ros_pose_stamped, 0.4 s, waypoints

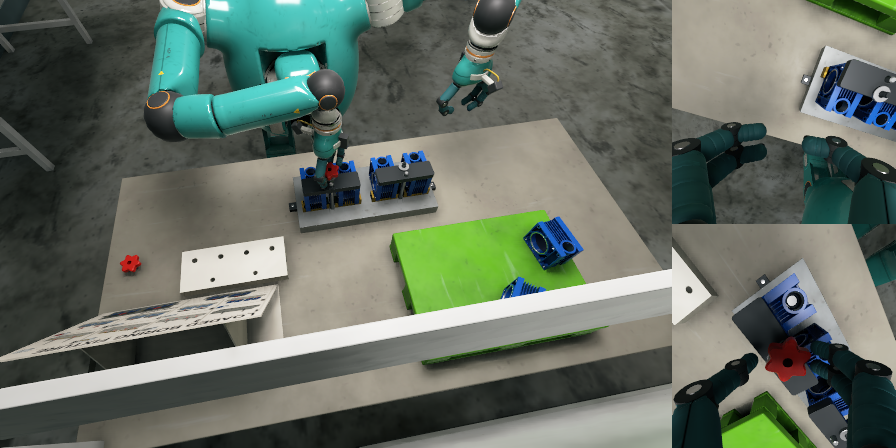R 391 43 163, 0 0 -100, -86 50 0, 57, tips 0 -37 145, 12 37 147, -12 37 146. L 304 381 221, 0 0 -100, 26 -97 0, 33, tips 0 26 129, 12 -25 131, -12 -24 130. Base. Camera 916 -20 822, -50 7 -87, 17 99 -1
right_pose: {position: {x: 0.3914, y: 0.0429, z: 0.1634}, orientation: {x: 0.498, y: -0.867, z: 0.000, w: 0.001}}
right_gripper: {position: 0.0571}
right_thumb: {thumb_x: 0.0000, thumb_y: -0.0373, thumb_z: 0.1453}
right_index: {index_x: 0.0115, index_y: 0.0368, index_z: 0.1466}
right_middle: {middle_x: -0.0115, middle_y: 0.0370, middle_z: 0.1463}
left_pose: {position: {x: 0.3045, y: 0.3809, z: 0.2213}, orientation: {x: -0.991, y: -0.131, z: -0.001, w: 0.001}}
left_gripper: {position: 0.0334}
left_thumb: {thumb_x: 0.0000, thumb_y: 0.0260, thumb_z: 0.1290}
left_index: {index_x: 0.0115, index_y: -0.0247, index_z: 0.1305}
left_middle: {middle_x: -0.0115, middle_y: -0.0242, middle_z: 0.1303}
base: {forward: 0.0000, left: 0.0000, turn_left: 0.000}

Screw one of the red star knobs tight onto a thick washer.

right_pose: {position: {x: 0.3911, y: 0.0459, z: 0.1633}, orientation: {x: 0.821, y: -0.571, z: 0.000, w: 0.001}}
right_gripper: {position: 0.0552}
right_thumb: {thumb_x: 0.0000, thumb_y: -0.0354, thumb_z: 0.1453}
right_index: {index_x: 0.0115, index_y: 0.0346, index_z: 0.1466}
right_middle: {middle_x: -0.0115, middle_y: 0.0348, middle_z: 0.1463}
left_pose: {position: {x: 0.3045, y: 0.3808, z: 0.2214}, orientation: {x: -0.991, y: -0.131, z: -0.001, w: 0.001}}
left_gripper: {position: 0.0330}
left_thumb: {thumb_x: 0.0000, thumb_y: 0.0261, thumb_z: 0.1289}
left_index: {index_x: 0.0115, index_y: -0.0248, index_z: 0.1304}
left_middle: {middle_x: -0.0115, middle_y: -0.0243, middle_z: 0.1302}
base: {forward: 0.0001, left: 0.0000, turn_left: 0.000}
